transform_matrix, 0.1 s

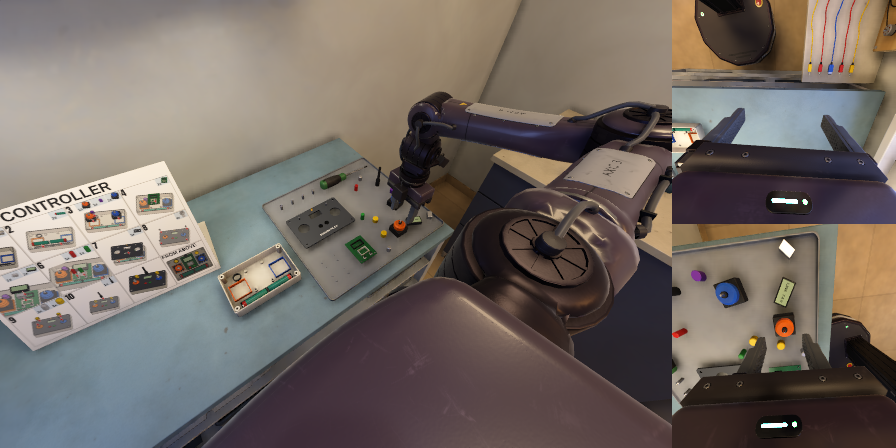R 310 -530 92, 0 0 -100, -98 20 0, 51. L 337 278 233, 0 0 -100, 24 97 0, 110. Base. Head -46 52. Camera 106 -55 649, 43 -45 -78, -72 -70 0
right matrix: -0.200 -0.980 -0.002 0.310 -0.980 0.200 -0.001 -0.530 0.001 0.002 -1.000 0.092; gripper: 0.051
left matrix: -0.970 0.242 -0.003 0.337 0.242 0.970 0.002 0.278 0.004 0.001 -1.000 0.233; gripper: 0.110
base: 0.000 0.000 0.000
head: -0.800 0.900

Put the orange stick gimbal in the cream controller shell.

right matrix: -0.198 -0.980 0.000 0.310 -0.980 0.198 -0.001 -0.531 0.001 0.000 -1.000 0.092
